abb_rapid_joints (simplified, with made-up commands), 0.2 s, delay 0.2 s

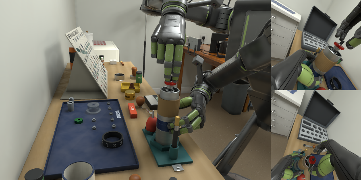R joints 101 23 -90 92 84 -61 28, 519 24 212, 0 -1 -100, 70 71 -1, 49, tips 15 15 125, 23 78 125, 6 79 126, -10 40 63, -22 39 58. L joints 90 -1 -128 102 31 -109 -143, 519 24 75, 90 -23 -37, -25 -97 0, 47, tips 15 -17 124, 24 -79 126, 6 -79 126, -10 -43 56, -22 -42 50. Torso joints 370. Base. Camera 859 405 350, -49 -80 -35, -86 51 3
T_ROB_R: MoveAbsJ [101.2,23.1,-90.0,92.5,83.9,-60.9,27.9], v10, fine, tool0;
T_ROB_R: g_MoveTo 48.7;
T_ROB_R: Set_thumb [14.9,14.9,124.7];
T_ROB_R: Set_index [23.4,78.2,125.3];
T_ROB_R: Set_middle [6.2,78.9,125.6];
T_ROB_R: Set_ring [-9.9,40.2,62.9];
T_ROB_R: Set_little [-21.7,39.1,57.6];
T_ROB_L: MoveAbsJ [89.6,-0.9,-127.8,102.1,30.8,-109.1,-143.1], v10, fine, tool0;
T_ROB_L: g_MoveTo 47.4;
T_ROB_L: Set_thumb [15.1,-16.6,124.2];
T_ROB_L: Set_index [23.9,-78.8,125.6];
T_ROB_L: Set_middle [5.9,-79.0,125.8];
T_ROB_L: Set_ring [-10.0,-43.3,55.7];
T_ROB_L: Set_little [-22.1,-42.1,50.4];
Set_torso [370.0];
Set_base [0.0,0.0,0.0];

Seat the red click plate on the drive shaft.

T_ROB_R: MoveAbsJ [97.5,23.0,-85.1,86.1,95.8,-61.5,0.7], v150, fine, tool0;
T_ROB_R: g_MoveTo 48.4;
T_ROB_R: Set_thumb [14.8,15.1,124.7];
T_ROB_R: Set_index [23.3,78.0,125.2];
T_ROB_R: Set_middle [6.2,79.1,125.6];
T_ROB_R: Set_ring [-9.9,40.2,66.1];
T_ROB_R: Set_little [-20.7,39.1,59.3];
T_ROB_L: MoveAbsJ [89.6,-0.9,-127.7,102.4,30.8,-109.2,-142.9], v10, fine, tool0;
T_ROB_L: g_MoveTo 32.6;
T_ROB_L: Set_thumb [18.7,-47.6,116.2];
T_ROB_L: Set_index [22.2,-61.7,122.6];
T_ROB_L: Set_middle [5.5,-62.0,121.7];
T_ROB_L: Set_ring [-10.3,-42.8,55.3];
T_ROB_L: Set_little [-21.6,-41.6,50.8];
